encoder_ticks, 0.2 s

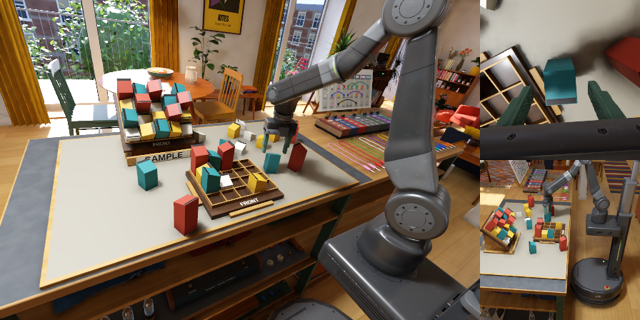R joints -18 32 92 0 55 38, 514 81 110, 0 0 -100, -34 -94 0, 73. Torso joints 488. Base. Camera -74 625 515, 71 -48 -51, -48 -87 14
1840,2413,3099,2048,2679,2485,73,488,0,0,2048

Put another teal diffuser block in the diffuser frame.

1840,2440,3114,2048,2636,2485,73,488,0,0,2048
